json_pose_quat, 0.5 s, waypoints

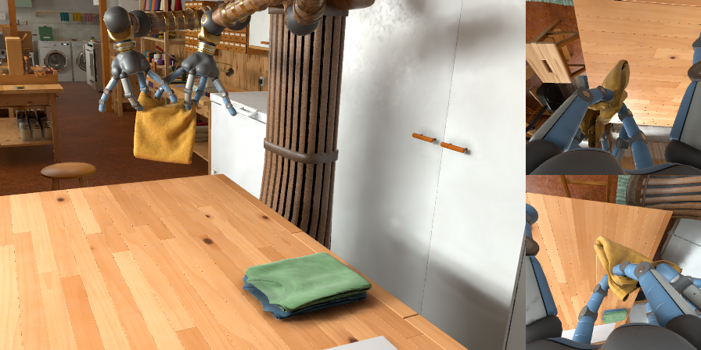R 674 172 1150, -19 15 -97, -67 70 24, 195, tips 0 -142 158, 12 0 176, 0 120 173, -11 0 175. L 524 233 1153, 28 -5 -96, -64 73 -22, 195, tips 0 151 152, 13 0 178, 0 -121 173, -10 0 176. Base. Camera 1270 1852 1440, -52 -81 -28, -84 53 3
{"right": {"position": [0.674, 0.172, 1.150], "rotation": [0.063, 0.373, -0.920, -0.105], "gripper": 0.195, "thumb": [0.000, -0.142, 0.158], "index": [0.012, 0.000, 0.176], "middle": [0.000, 0.120, 0.173], "ring": [-0.011, 0.000, 0.175]}, "left": {"position": [0.524, 0.233, 1.153], "rotation": [0.120, -0.357, 0.923, -0.075], "gripper": 0.195, "thumb": [0.000, 0.151, 0.152], "index": [0.013, 0.000, 0.178], "middle": [0.000, -0.121, 0.173], "ring": [-0.010, 0.000, 0.176]}, "base": [0.000, 0.000, 0.000]}

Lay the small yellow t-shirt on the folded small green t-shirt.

{"right": {"position": [0.657, 0.139, 1.149], "rotation": [0.056, 0.277, -0.953, -0.108], "index": [-0.001, 0.000, 0.168], "ring": [0.000, 0.000, 0.168]}, "left": {"position": [0.522, 0.232, 1.154], "rotation": [0.106, -0.257, 0.956, -0.093], "index": [0.000, 0.000, 0.170], "ring": [0.002, 0.000, 0.169]}}
